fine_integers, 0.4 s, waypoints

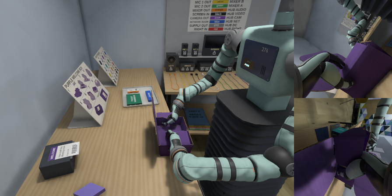R 443 -95 23, 75 -7 -66, 6 100 -3, 0, tips 13 34 104, 18 43 106, 3 43 104. L 460 104 71, 18 -65 -74, 6 76 -65, 45, tips 13 -11 104, 17 -70 105, 4 -68 105. Base. Camera 600 625 590, -7 -87 -48, -100 10 -2
44290,-9524,2299,571,22929,-686,0,1310,3357,10375,1778,4273,10567,273,4320,10405,46021,10372,7095,-67,27614,-10251,4496,1279,-1110,10415,1718,-6957,10502,363,-6776,10481,0,0,0

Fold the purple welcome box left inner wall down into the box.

44308,-9629,1849,571,22882,-707,40,1958,6507,8593,1484,1898,9245,337,3835,10189,46334,9720,5303,-263,26207,-5369,4441,1281,-1148,10456,1800,-6725,10599,362,-6775,10538,29,-52,8
